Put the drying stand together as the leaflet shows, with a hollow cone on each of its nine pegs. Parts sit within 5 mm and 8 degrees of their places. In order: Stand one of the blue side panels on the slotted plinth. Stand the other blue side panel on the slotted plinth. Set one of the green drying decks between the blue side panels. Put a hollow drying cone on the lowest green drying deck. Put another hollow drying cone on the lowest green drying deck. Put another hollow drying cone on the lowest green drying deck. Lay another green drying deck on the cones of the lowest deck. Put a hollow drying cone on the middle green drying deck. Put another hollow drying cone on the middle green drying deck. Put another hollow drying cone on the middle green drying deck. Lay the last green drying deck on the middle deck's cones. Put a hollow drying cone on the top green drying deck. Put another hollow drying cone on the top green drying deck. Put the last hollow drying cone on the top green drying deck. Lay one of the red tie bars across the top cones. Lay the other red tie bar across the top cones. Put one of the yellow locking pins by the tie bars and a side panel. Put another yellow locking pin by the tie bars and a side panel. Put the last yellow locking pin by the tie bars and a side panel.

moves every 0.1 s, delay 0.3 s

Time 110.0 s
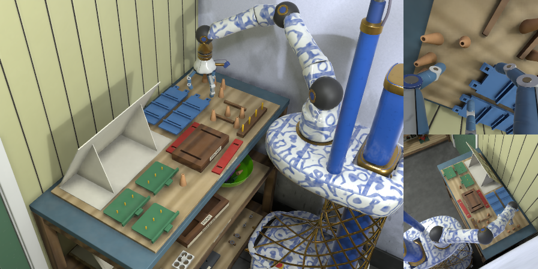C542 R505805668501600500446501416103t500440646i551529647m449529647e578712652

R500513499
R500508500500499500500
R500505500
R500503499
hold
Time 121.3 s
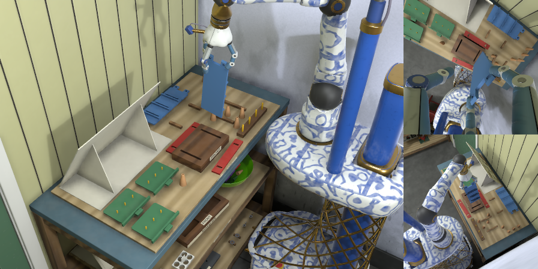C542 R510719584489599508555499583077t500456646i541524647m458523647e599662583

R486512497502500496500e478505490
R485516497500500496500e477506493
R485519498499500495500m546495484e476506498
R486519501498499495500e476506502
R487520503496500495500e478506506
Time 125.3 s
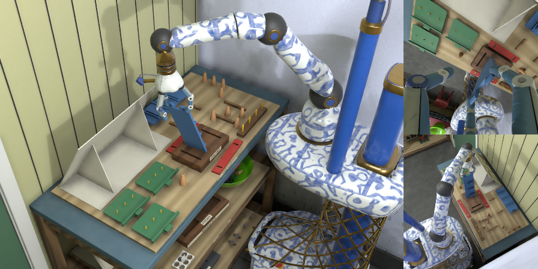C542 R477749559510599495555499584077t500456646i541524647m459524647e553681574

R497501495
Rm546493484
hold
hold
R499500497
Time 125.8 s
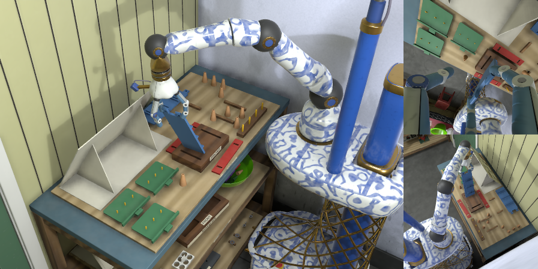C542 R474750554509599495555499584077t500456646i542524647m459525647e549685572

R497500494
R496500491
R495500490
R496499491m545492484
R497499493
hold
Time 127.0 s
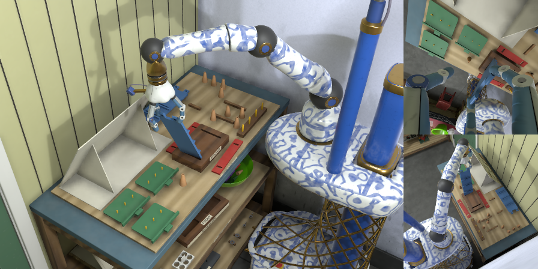C542 R471750549509599495555499584077t500456646i542524647m459525647e546689569

R505498511
R509496516m545491484
R512494521m545491485
R514494524
R514495525
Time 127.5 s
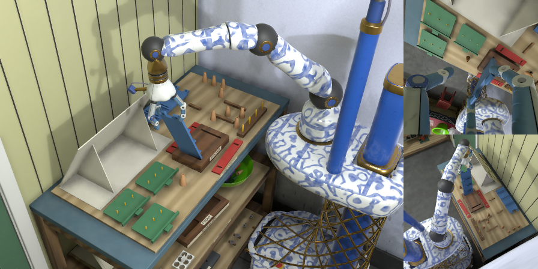C542 R473750552510599495555499583077t500456646i542524647m459525647e546688570

R513496525
R512497523
R510498520
R506498514
R503499509
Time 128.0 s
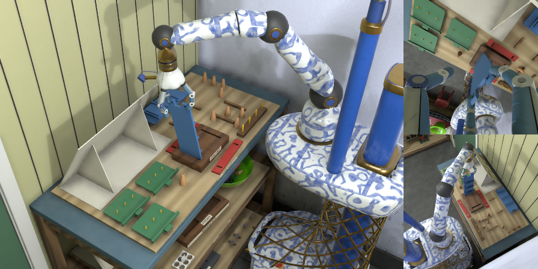C542 R480748564510599494555499583077t500456646i541524647m459524647e554680575

R500500505
R500501503
R501503500501500501500
R503505499
R503504498
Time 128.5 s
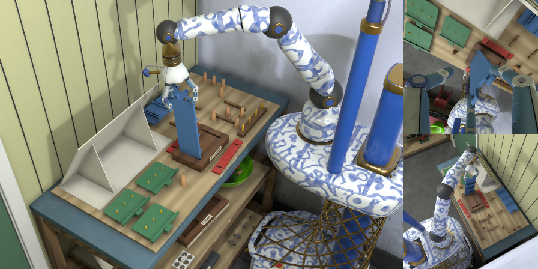C542 R482747569510599494555499583077t500456646i541524647m459524647e557678578

R502503499501500501500
R501501499
hold
hold
hold
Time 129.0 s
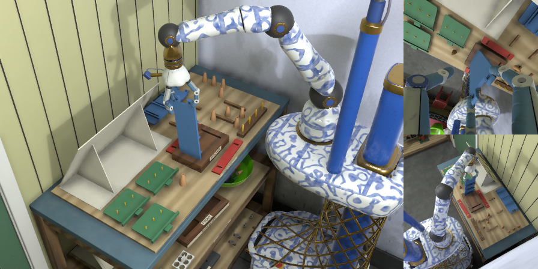C542 R483750569509600495555499583077t500456646i541524647m459524647e558677578

hold
R502501499500500501500
R503502498501500502500m545491485
R505503497502500502500
R506504497502500503500
R507504496502500503500
R507504496502500503500
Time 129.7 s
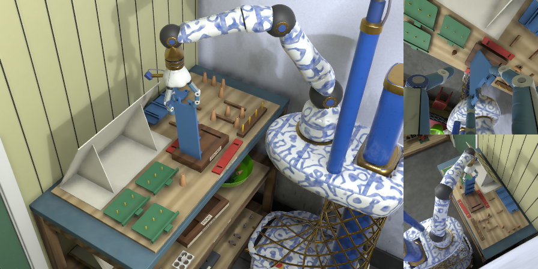C542 R484750568507600496556499583077t500456646i541524647m459524647e560676577

R507505496502500503500
R506505496502500503500
R506503497502499503500
R504502498
R502501499501500501500i455492485
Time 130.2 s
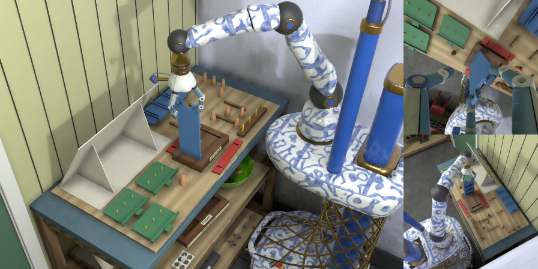C542 R487753567503600499556500583077t500456646i541524647m459524647e564673576

hold
hold
hold
Ri508505500m492505500
hold
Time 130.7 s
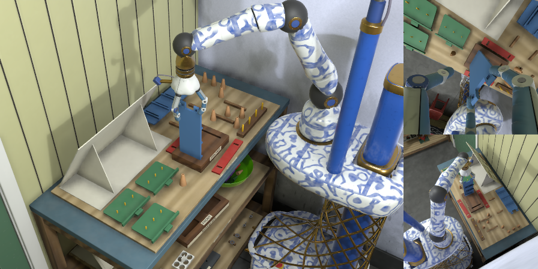C542 R488754566500600501555499584077t500456646i541524647m459524647e567672576

Ri508505500m491505500
Ri509504499m491504499
Ri506503500m491504499
Ri503502500m492503499
Rm498501500
Rm501500501
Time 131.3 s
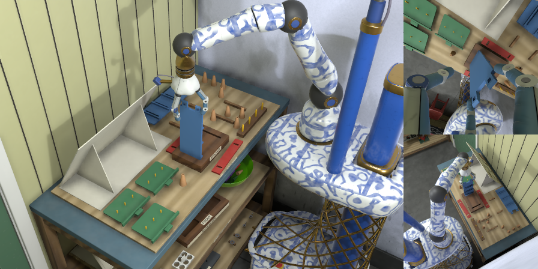C542 R488754566500600501555499583090t500456646i550529647m450529647e567672576

Rm503499501
hold
hold
R500492500t500484500i498499500m503499500
R500484500m502499500
R500475504500497500500i499499500
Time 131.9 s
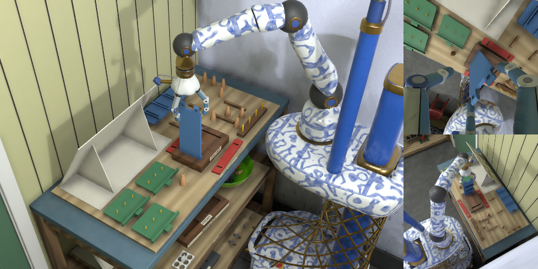C542 R488754566500600501555499583096t500456646i553531647m446531647e567672576

R500471509500493500500
R499471521500484500500
R498476532500475499500
R498482540501470499500
R498491542501469499500
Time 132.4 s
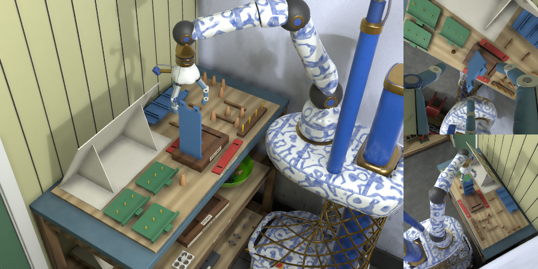C542 R488742570499600501545500589104t500441646i552530647m448530647e569670577

R498506541500469500500
R497519541500468500500
R497526541501468500500
R498528542501468500500
R498528541501468500500
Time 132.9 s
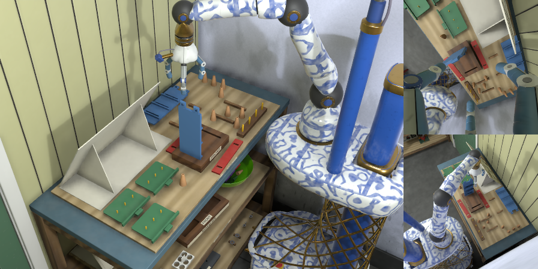C542 R487739588500600500497500600104t500440646i552530647m448530647e569671583

R498528541500468500500
R497528541500468500500
R498528542501468500500
R498528542501468500500
R498528542501468500500
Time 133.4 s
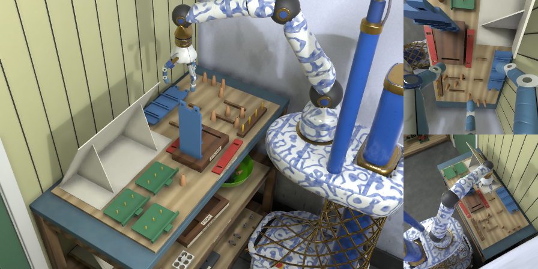C542 R486754610500600500443500582104t500440646i552530647m448530647e564674592

R498528541500469500500
R498528541500468500500
R498528540501468500500
R498528541501468500500
R498528541500469500500
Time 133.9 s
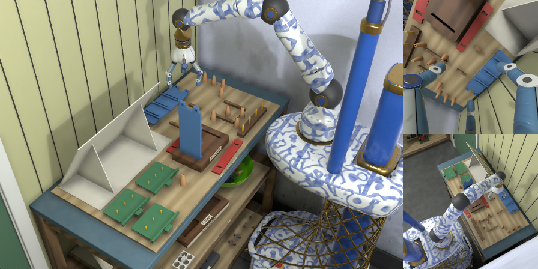C542 R485770633501600499405501532104t500440646i552530647m448530647e557683608

R498528542500468501500
R498528541501468501500
R498528541501468500500
R498528541501469500500
R498528541500469500500
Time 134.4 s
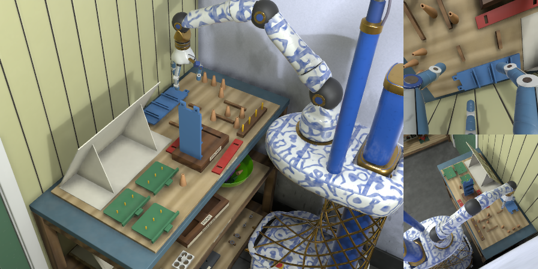C542 R484784653501600499402501480104t500440646i552530647m448530647e554693620

R498528540501469501500
R497527538501470501500
R498522532501475501500
R498516523501481500500
R499509513501490500500
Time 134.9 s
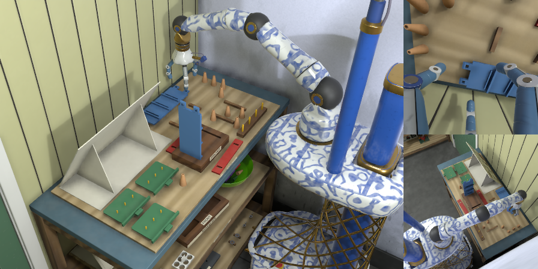C542 R482800676501600499432500427104t500440646i552530647m448530647e549717635

hold
hold
hold
hold
R500504500
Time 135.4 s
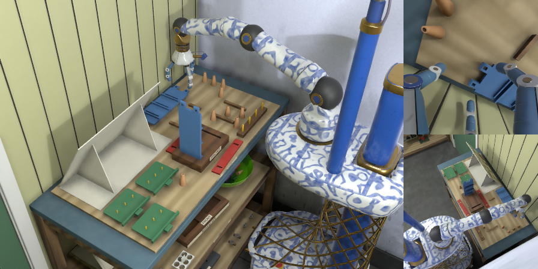C542 R482804682501600499446500416104t500440646i552530647m448530647e547726637

R500509499
R500515499500499501500
R500518499
R501517500
R500513500501500500500
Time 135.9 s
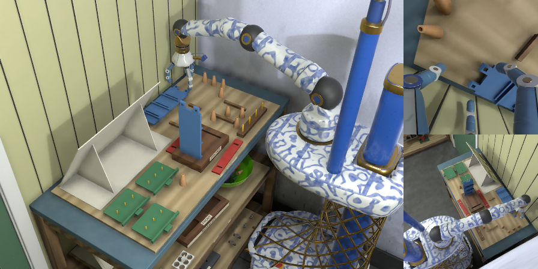C542 R482808682501600500446500416104t500440646i552530647m448530647e547727638

R500509500
R500506500
hold
hold
hold
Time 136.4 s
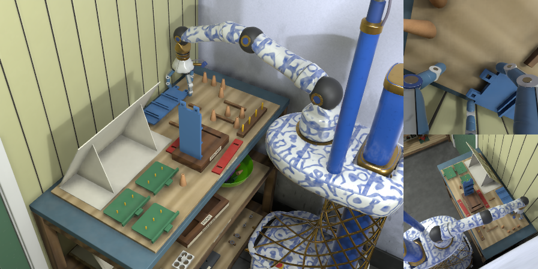C542 R482814682501600500446501416104t500440646i552530647m448530647e547729638

Rt500508500i496498500m504498500
Rt500513500i491495500m509495500
Rt500512500i490494500m510494500
Ri490494500m510494500
Ri496498500m504498500
Rt500499500i499500500m501500500
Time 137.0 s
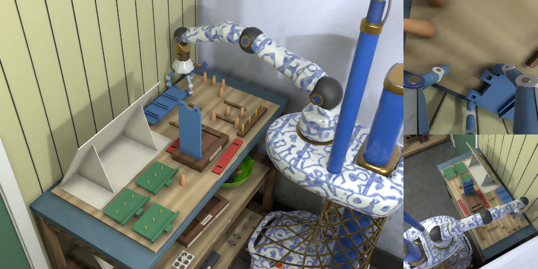C542 R482815682500600500446501416085t500452646i545526647m455526647e547729638

Rt500503500i494497499m506497499
Rt500508499i487494498m513494498
Rt500513498i481490497m519490497
Rm518492497
Rt500495501i495501500m505501500
Ri495502500m505502500
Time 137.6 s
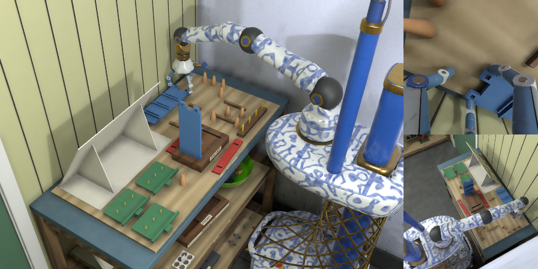C542 R482815682500600500446501416075t500459646i543522646m458522646e547729638

R500497500i494502500
R500493499i492502500m507502500
R500488498i491502499m508502499
R499482498i490501499m510502499
R498475497i489500499
